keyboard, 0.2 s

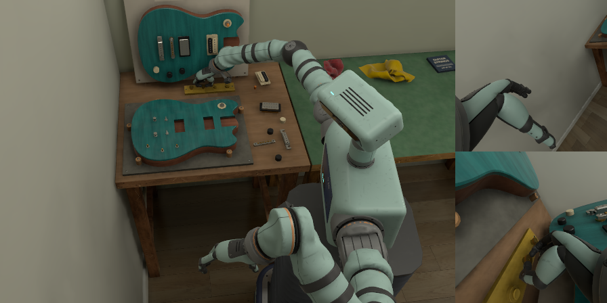R -80 1218 1384, -3 98 21, -100 -2 -4, 5, tips 15 26 90, 15 50 92, 6 36 55. L 19 809 383, 0 100 0, 100 0 -6, 81, tips 13 10 103, 18 -89 104, 3 -90 105. Base. Camera 1223, 1 76 65, 100 -2 0

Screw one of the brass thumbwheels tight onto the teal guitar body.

R> r7 s1 x5
